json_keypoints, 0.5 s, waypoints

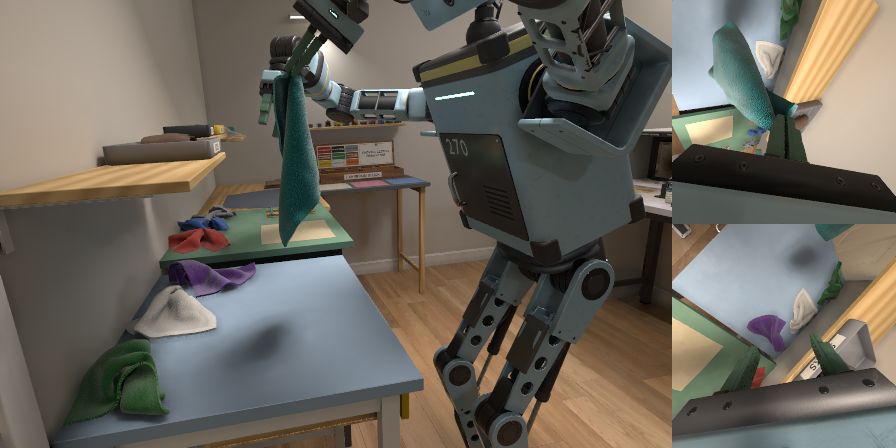R 535 -205 1161, 31 32 -90, 40 81 42, 71. L 497 99 1258, 63 -30 -72, 77 11 63, 2. Base. Camera 570 818 1162, -18 -95 -25, -98 19 -5
{"right": {"points": [498.0, -243.1, 1268.6, 516.6, -241.9, 1141.7, 553.1, -168.4, 1180.1]}, "left": {"points": [421.9, 135.6, 1344.5, 505.5, 100.5, 1265.2, 488.3, 98.1, 1251.2]}, "base": [0.0, 0.0, 0.000]}

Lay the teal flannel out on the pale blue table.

{"right": {"points": [501.7, -247.1, 1228.8, 488.0, -197.9, 1112.0, 548.1, -153.6, 1155.5]}, "left": {"points": [422.0, 135.6, 1344.7, 504.6, 100.3, 1264.5, 489.2, 98.2, 1252.0]}}
